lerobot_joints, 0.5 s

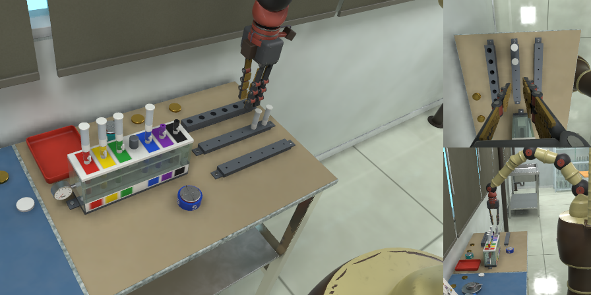R joints 7 35 26 73 0 47 -107, 696 -83 149, -2 0 -100, -99 -16 2, 28. Torso joints 262. Camera 0 447 782, 59 -41 -69, -43 -89 16
{"j1.pos": 7.2, "j2.pos": 34.6, "j3.pos": 26.4, "j4.pos": 72.9, "j5.pos": 0.2, "j6.pos": 46.9, "j7.pos": -106.8, "grip.pos": 21, "t1.pos": 261.7}

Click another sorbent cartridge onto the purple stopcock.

{"j1.pos": 11.7, "j2.pos": 39.5, "j3.pos": 26.4, "j4.pos": 69.1, "j5.pos": 0.1, "j6.pos": 44.8, "j7.pos": -111.2, "grip.pos": 21, "t1.pos": 261.7}
